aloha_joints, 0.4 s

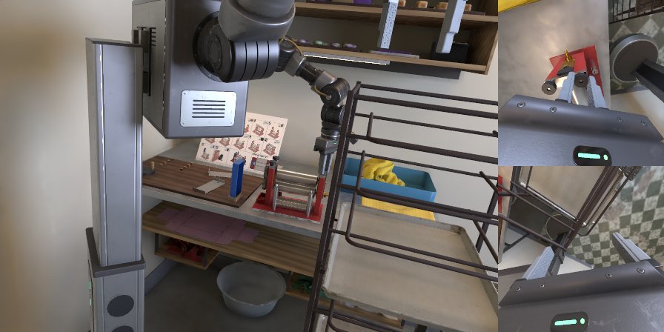R joints 8 140 21 125 -77 56 138, 300 -414 1450, 0 0 -100, 0 -100 0, 110. L joints 92 2 -126 60 -59 19 -98, 622 117 1015, 0 0 -100, -94 -33 0, 24. Torso joints 924. Base. Camera -226 -862 1423, 46 83 -32, 89 -45 10
[1.598, 0.036, -2.200, 1.045, -1.025, 0.324, -1.714, 0.22, 0.148, 2.439, 0.361, 2.177, -1.335, 0.976, 2.404, 1.00, 0.924, 0.000, 0.000, 0.000]

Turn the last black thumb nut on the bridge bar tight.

[1.600, 0.041, -2.200, 1.055, -1.016, 0.315, -1.719, 0.36, 0.148, 2.441, 0.361, 2.175, -1.336, 0.977, 2.402, 1.00, 0.924, 0.000, 0.000, 0.000]
